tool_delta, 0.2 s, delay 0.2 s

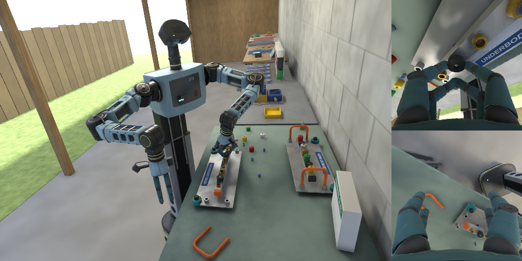R -194 577 747, 1 100 0, -26 0 97, 112, tips 18 -65 131, 19 65 131, -19 65 131, -19 -65 131. L 70 679 1140, -14 95 28, -90 0 -44, 23, tips 18 19 130, 19 -21 130, -19 -6 126, -19 5 126. Base. Camera 1607, -5 43 90, 99 12 0

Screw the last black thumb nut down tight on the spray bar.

R500500500t500501500i500499500m500500500r500500500 L508486498538500615486t500481492i500528487m500512493r500488493 B500500500
